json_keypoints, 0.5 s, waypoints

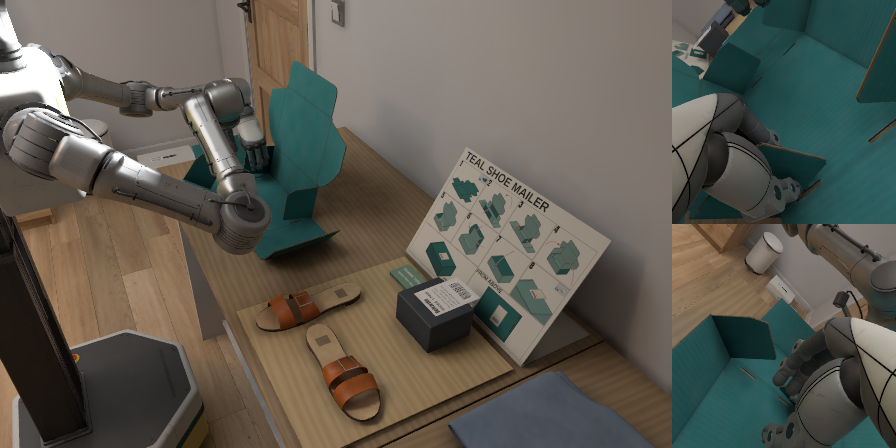R 493 24 157, 18 1 -98, -2 100 0, 38, tips 14 24 134, 25 78 136, 7 78 135, -12 79 132. L 598 137 45, 11 0 -99, 0 100 0, 0, tips 17 -41 133, 24 -55 135, 7 -54 135, -12 -53 131. Base. Camera 163 -1292 857, 37 73 -57, 89 -45 0
{"right": {"points": [471.8, 23.1, 275.5, 493.5, -5.1, 157.3, 492.3, 52.9, 157.4], "thumb": [14.1, 23.5, 134.0], "index": [25.1, 77.9, 135.7], "middle": [6.7, 77.7, 135.4], "ring": [-11.8, 78.8, 131.6]}, "left": {"points": [584.2, 137.4, 164.4, 597.8, 147.1, 45.1, 597.7, 127.1, 45.2], "thumb": [17.1, -41.2, 133.2], "index": [23.8, -54.7, 135.4], "middle": [6.6, -54.2, 135.1], "ring": [-11.7, -53.0, 130.9]}, "base": [0.0, 0.0, 0.000]}

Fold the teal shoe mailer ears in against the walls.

{"right": {"points": [466.5, -98.8, 272.5, 477.3, -127.6, 152.9, 474.9, -69.5, 152.9], "thumb": [14.0, 23.6, 134.0], "index": [24.7, 77.2, 135.6]}, "left": {"points": [549.7, 136.8, 148.4, 591.1, 148.6, 36.0, 591.6, 128.6, 35.9], "thumb": [14.1, -71.3, 118.2], "index": [20.3, -34.7, 125.2], "middle": [5.7, -49.3, 132.2], "ring": [-11.4, -49.6, 129.5]}, "base": [-0.1, 0.0, 0.000]}
